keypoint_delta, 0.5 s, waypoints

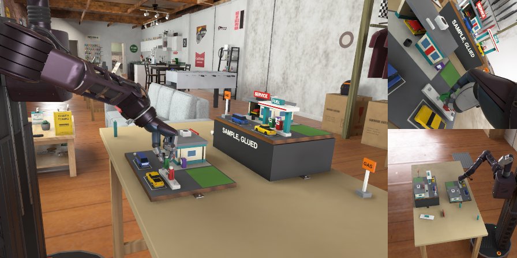R -66 269 720, 11 97 -24, 91 0 41, 3, tips 13 28 104, 13 49 105, 6 38 52, -9 36 47, -18 35 43. Base. Camera 1187, 1 25 97, 100 -3 0

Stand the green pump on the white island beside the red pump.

R500504500505500501497500497t501511497i502489496m500500500r500499500l500500500 B500500500
